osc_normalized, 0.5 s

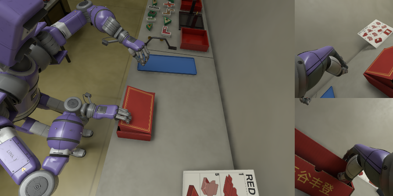R 530 -62 891, 63 2 -78, 78 3 63, 44, tips 15 18 125, 21 77 125, 4 78 125, -12 76 121. L 573 201 1008, 47 -19 -86, -79 34 -50, 0, tips 15 -41 124, 21 -51 126, 4 -49 125, -13 -51 122. Base. Camera 645 -351 1528, -3 55 -83, 99 14 6

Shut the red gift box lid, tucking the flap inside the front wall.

[-0.064, -0.003, -0.013, -0.009, 0.428, -0.003, -0.14, -0.001, -0.064, -0.002, -0.001, 0.054, 0.000, 0.000, 0.042, 0.000, -0.005, 0.044, 0.000, 0.000, 0.000, 0.000, 0.000, 0.000, 0.000, 1.00, 0.000, 0.000, 0.000, 0.000, 0.000, 0.000, 0.000, 0.000, 0.000, 0.000, 0.000, 0.000, 0.000, 0.000, 0.000]
